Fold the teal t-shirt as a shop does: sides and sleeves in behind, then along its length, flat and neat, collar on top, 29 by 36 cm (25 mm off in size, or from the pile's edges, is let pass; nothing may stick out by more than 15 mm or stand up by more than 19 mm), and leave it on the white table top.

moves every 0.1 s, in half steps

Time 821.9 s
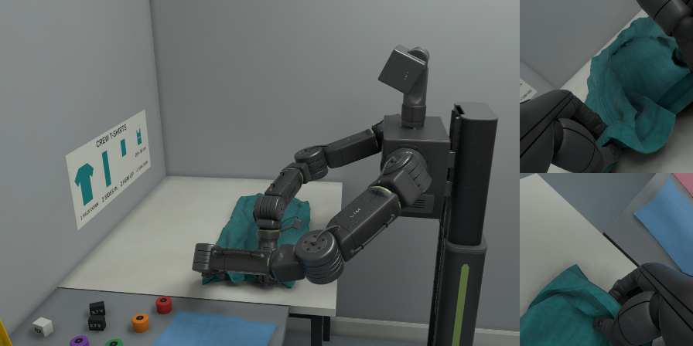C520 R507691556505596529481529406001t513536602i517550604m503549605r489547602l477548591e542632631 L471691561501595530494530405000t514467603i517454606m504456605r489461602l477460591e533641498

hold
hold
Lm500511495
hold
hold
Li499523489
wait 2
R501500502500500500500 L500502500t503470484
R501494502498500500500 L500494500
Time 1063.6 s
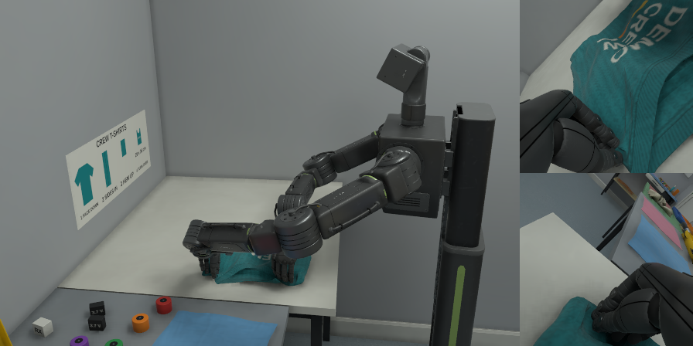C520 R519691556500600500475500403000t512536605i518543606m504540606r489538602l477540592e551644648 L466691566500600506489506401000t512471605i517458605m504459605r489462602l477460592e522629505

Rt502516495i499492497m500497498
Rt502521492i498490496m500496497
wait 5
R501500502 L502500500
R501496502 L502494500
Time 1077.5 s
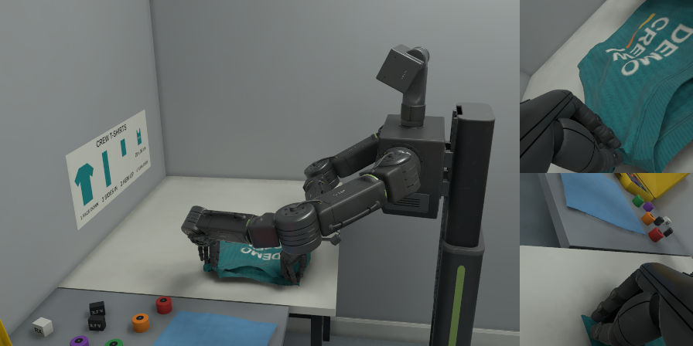C520 R523691554500600500411500455000t512530605i519542606m503542605r489539603l477539592e552647640 L466682566501600503489503401000t512470605i517458605m504459605r489462602l477460592e522625503

hold
Rt502518494i498490496m501496498
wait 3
Rm500495498
R502502500e498494500
R502498500t502518494
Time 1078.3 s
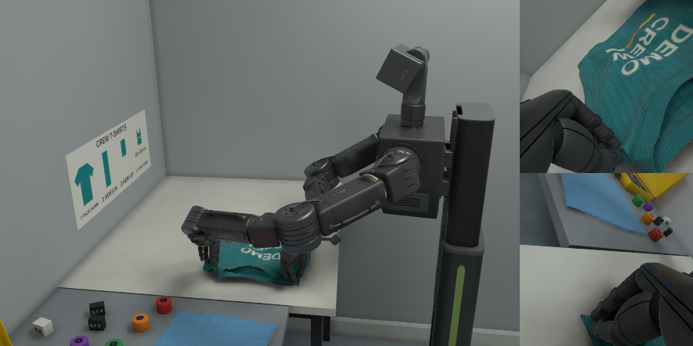C520 R523691554500600500411500455000t512531605i519542606m503542605r489539603l477539592e552647640 L466682566501600503489503401000t512470605i517458605m504459605r489462602l477460592e522625503

R502494500
R501486502i497489495
R501478502t502518493m500494497
R499472504i498488495
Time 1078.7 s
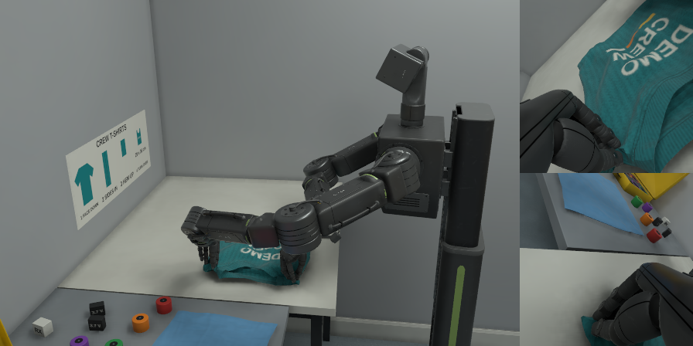C520 R522689554500600500411500455000t511532605i516543606m503542606r489539602l477539592e551645641 L466682566501600503489503401000t512470605i517458605m504459605r489462602l477460592e522625503

R499470504
R499472504
R501476504
R501480502
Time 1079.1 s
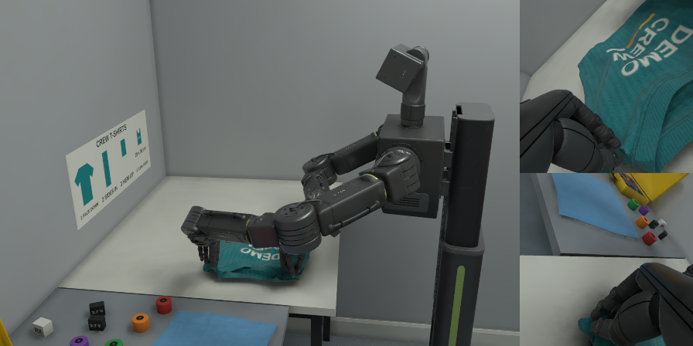C520 R522685554500600500411500455000t513533605i519543606m502541605r489539602l477539592e551644641 L466682566501600503489503401000t512470605i517458605m504459605r489462602l477460592e522625503

R501486502
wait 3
R502498500
hold
hold
R503494503 L503494503
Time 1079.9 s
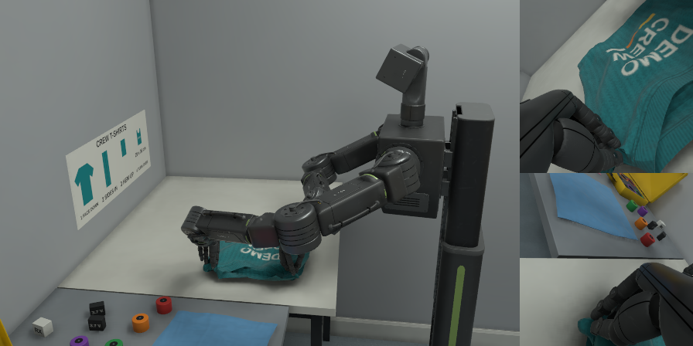C520 R522683554500600500411500455000t513533605i519543606m502541605r489539602l477539592e550643641 L466682566501600503489503401000t512470605i517458605m504459605r489462602l477460592e522625503

R505490503 L503492505
R507486506500498500500e492484506 L503486505
R508480508e489476510 L504482507
R510476509500496500500e487468513 L504476509
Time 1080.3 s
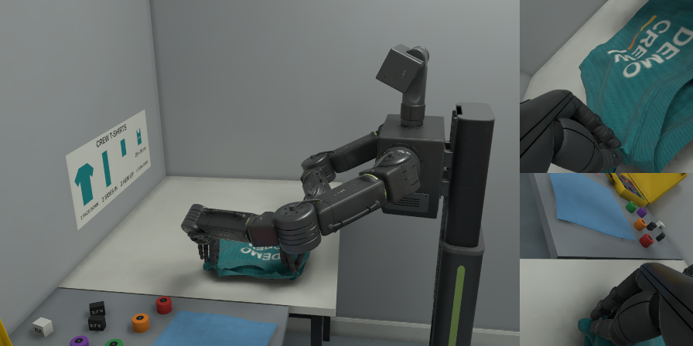C520 R522682555500600500411500454000t513533605i519543606m502541605r489539602l477539592e549641642 L466681567501600503489503401000t512470605i517458605m504459605r489462602l477460592e521625503

R510470511500496500500e487464513 L504472509
R512468511500494500500e486460515 L503468511
R512466511e488462516 L503468511
R510466511500494500500e488460514 L505468512
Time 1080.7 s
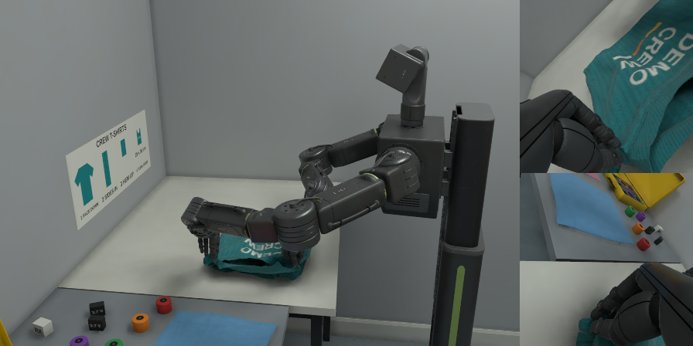C520 R523677556500600500412500452000t513533605i519543606m502541605r489539602l477539592e547635644 L466677568501600503489503401000t512470605i517458605m504459605r489462602l477460592e521623503

R510466511e489460512 L505466512
R510466511500494500500e489456512 L506466510
R510466511e490456516 L506466510
R507464512500494500500e490452514 L503464511
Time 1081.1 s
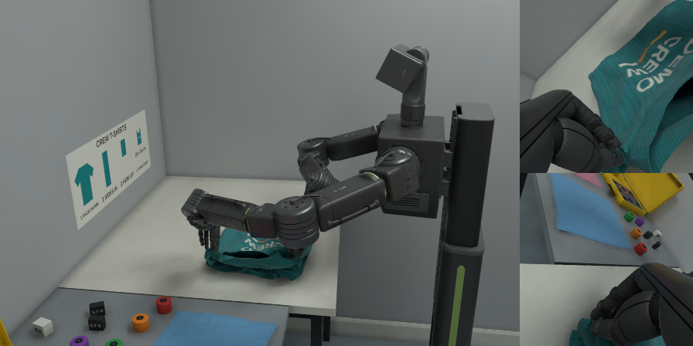C520 R525672558500600500414500449000t513533605i519543606m502541605r489539602l477539592e545628647 L467672570501600503489503401000t512470605i517458605m504459605r489462602l477460592e521621503

R507462512500494500500e492454515 L503462511
R507460512500492500500e493450519 L505460514
R507460512500492500500e494440517 L505458512
R507460512500492500500 L505460512
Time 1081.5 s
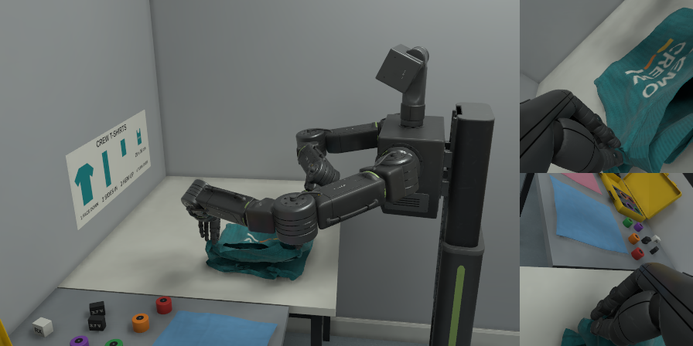C520 R526666560500600500416500446000t513533605i519543606m502541605r489539602l477539592e544620649 L467666572501600503489503401000t512470605i517458605m504459605r489462602l477460592e520619503

R506464510500492500500 L504464509
R505472505500492498500 L503472505
R502480499 L502478499
R501488488 L501486488e501488496
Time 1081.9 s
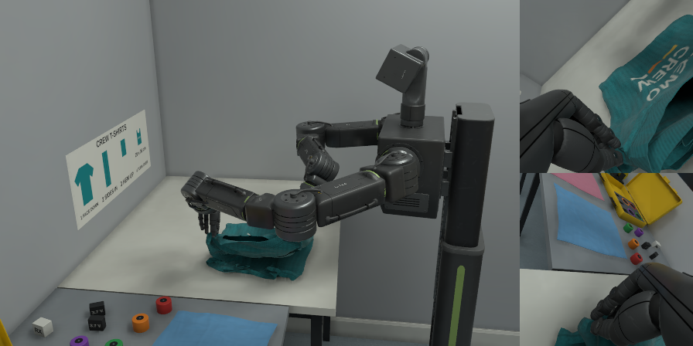C520 R526661561500600500418500443000t513533605i519543606m502541605r489539602l477539592e544615651 L467661573501600503489503401000t512470605i517458605m504459605r489462602l477460592e520617503

R498492481500498500500 L498492481
R499494479 L497494479
R498496481 L498496481
hold
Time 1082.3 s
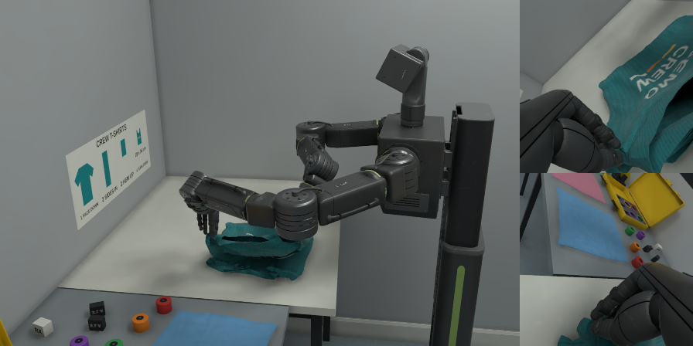C520 R525660558501600500419501442000t513533605i519543606m502541605r489539602l477539592e544615648 L467660570501600504489504401000t512470605i517458605m504459605r489462602l477460592e521616502

R501498494 L501498494
hold
hold
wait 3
R502502499 L502502499
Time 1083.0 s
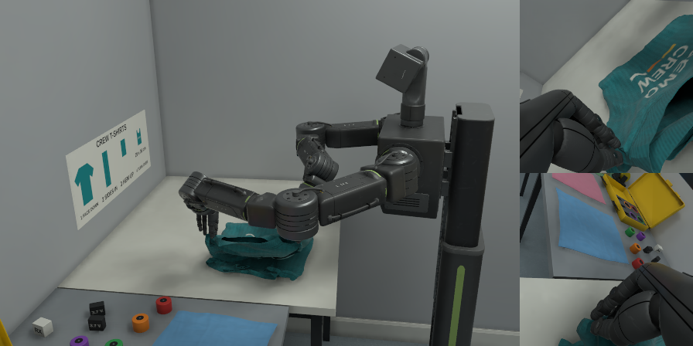C520 R525660557500600500419500442000t513533605i519543606m502541605r489539602l477539592e544615647 L466660569501600503489503401000t512470605i517458605m504459605r489462602l477460592e521616502

R501506496 L503506497
R500512492 L502512492
R499518487500502502500 L500518490
R499524485 L499524485
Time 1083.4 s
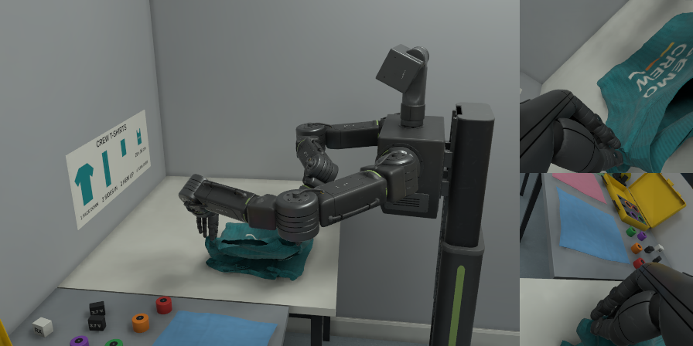C520 R525662556500600500419500442000t513533605i519543606m502541605r489539602l477539592e544616646 L466662568501600503489503401000t512470605i517458605m504459605r489462602l477460592e521617501

R498530483 L498528483
R498532483500502500500 L498532483
R498534483 L498532483
R497534485500502500500 L500534484
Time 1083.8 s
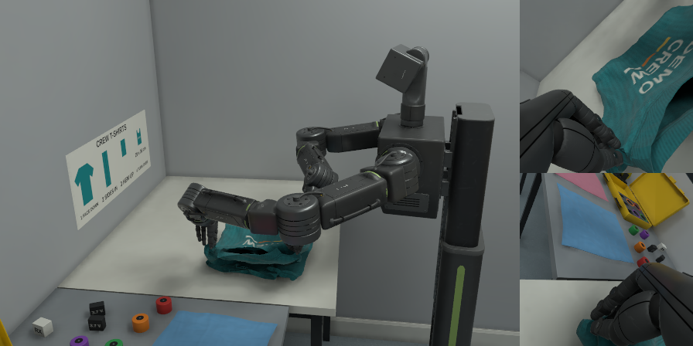C520 R524667553500600500418500443000t513533605i519543606m502541605r489539602l477539592e544619642 L466667565501600503489504401000t512470605i517458605m504459605r489462602l477460592e522619501

R497534485e504532482 L500534484
R495536485500504502500e507542481 L499534485
R497536485e509548481 L499536485
R497538487500504500500e511552482 L501536488
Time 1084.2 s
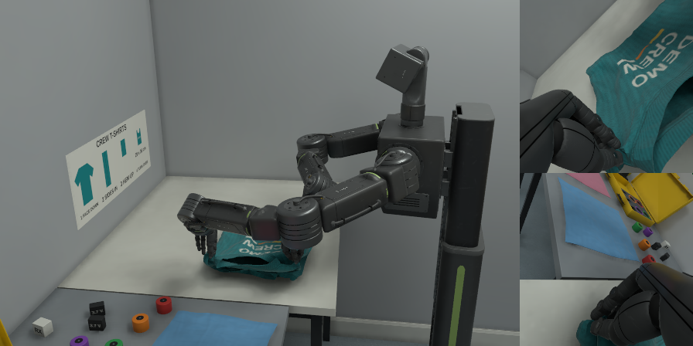C520 R523673550500600500417500444000t513533605i519543606m502541605r489539602l477539592e545625640 L465673562501600503489504401000t512470605i517458605m504459605r489462602l477460592e523621500

R497536489500504500500e512554482 L501536488
R496538491500504500500e513550487 L500536490
R498538491e515550487 L500536492
R498538493500504502500e517552488 L502538492
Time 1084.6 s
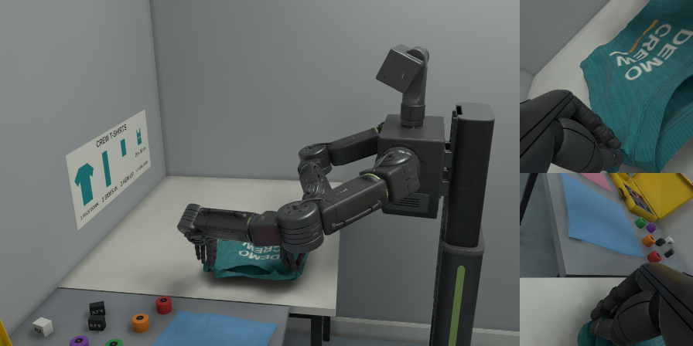C520 R522679548500600500416500446000t513533605i519543606m502541605r489539602l477539592e547633637 L465679560501600504489504401000t512470605i517458605m504459605r489462602l477460592e523623500

R497538495500506502500e517548488 L501538494
R497538497 L501538496
R498538500500506500500e515536489 L501538496
R500536502e516538494 L502534500
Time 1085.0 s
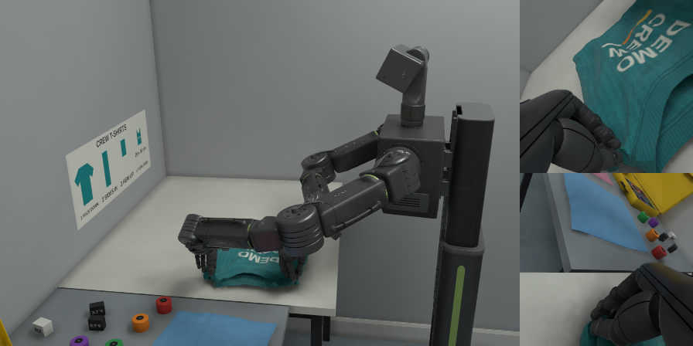C520 R522685548500600500415500448000t513533605i519543606m502541605r489539602l477539592e549640636 L465685559501600504489504401000t512470605i517458605m504459605r489462602l477460592e523626501

R501530502500504500500e517538496 L503530503
R501524504500504500500 L505524505
R501518504 L505516505
L503510503
